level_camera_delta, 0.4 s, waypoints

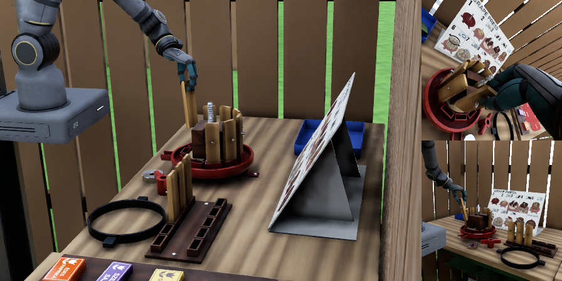R -80 446 1639, 8 97 -23, 66 -23 -71, 8, tips 13 29 105, 21 48 106, 6 50 105. Base. Camera 670, -1 35 94, 100 4 0

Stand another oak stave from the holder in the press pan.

R504545503497507498492t502510497i499494498m499497499 B500500500
